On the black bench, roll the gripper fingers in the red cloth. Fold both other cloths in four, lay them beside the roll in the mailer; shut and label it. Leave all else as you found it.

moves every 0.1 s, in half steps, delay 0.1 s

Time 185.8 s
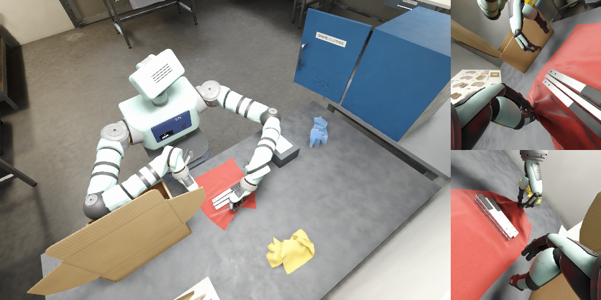C552 R451713359492599511560514421039t512514605i518565606m503566606e382666327 L496715344506599487585502553000t513464604i518453605m503453605e538677430

L487486520494500495500
L487486520494500495500
L489488519494500495500
L489490519494500495500
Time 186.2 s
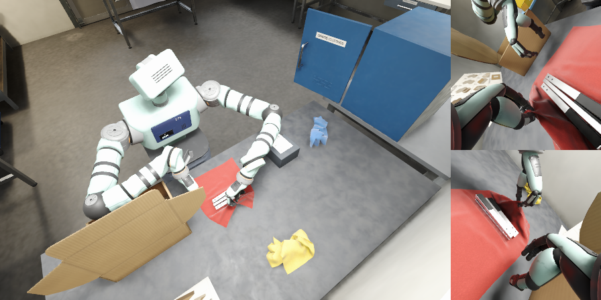C552 R451713359492599511560514421039t512514605i518565606m503566606e382666327 L494713348510598482585501553000t513464604i518453605m503453605e539676433

L487492520494500495500
L486494521494500495500
L487496520494500495500
L487498520494502495500
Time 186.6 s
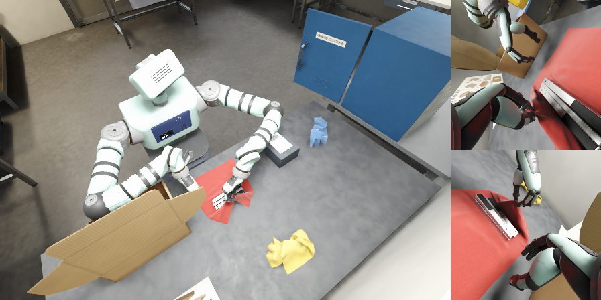C552 R451713359492599511560514421039t512514605i518565606m503566606e382666327 L492712352515596476585500553000t513464604i518453605m503453605e541675437

L487498520492500496500
L487500520492500496500
L487502520494500495500
L487502520492500493500
